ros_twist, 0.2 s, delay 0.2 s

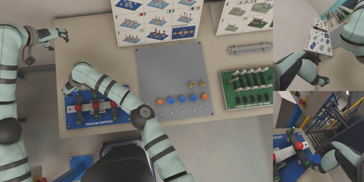R 508 138 101, 0 0 -100, -26 97 0, 21, tips 12 22 104, 21 56 106, 4 56 105. L 662 124 296, 0 0 -100, -49 87 0, 50, tips 13 -8 105, 20 -71 106, 5 -71 106. Base. Camera 308 -125 1042, 17 -2 -99, -15 -99 0

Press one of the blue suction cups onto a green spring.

right_twist: {linear: {x: -0.001, y: -0.001, z: -0.023}, angular: {x: 0.00, y: 0.00, z: 0.00}}
right_gripper: {position: 0.006}
right_thumb: {thumb_x: 0.000, thumb_y: 0.000, thumb_z: 0.000}
right_index: {index_x: 0.000, index_y: 0.000, index_z: 0.000}
right_middle: {middle_x: 0.000, middle_y: 0.000, middle_z: 0.000}
left_twist: {linear: {x: -0.003, y: -0.001, z: 0.001}, angular: {x: 0.00, y: 0.00, z: 0.00}}
left_gripper: {position: 0.050}
left_thumb: {thumb_x: 0.000, thumb_y: 0.000, thumb_z: 0.000}
left_index: {index_x: 0.000, index_y: 0.000, index_z: 0.000}
left_middle: {middle_x: 0.000, middle_y: 0.000, middle_z: 0.000}
cmd_vel: {linear: {x: 0.000, y: 0.000}, angular: {z: 0.00}}
